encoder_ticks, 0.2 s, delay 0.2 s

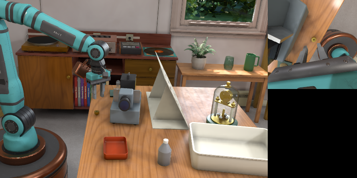R joints -6 -12 123 0 69 -143, 506 44 104, 1 0 -100, -51 -86 0, 33. Camera 1094 -1246 725, -28 88 -38, 95 32 5
1982,1906,3450,2045,2832,418,33

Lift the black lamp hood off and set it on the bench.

1938,1946,3292,2044,2953,667,30
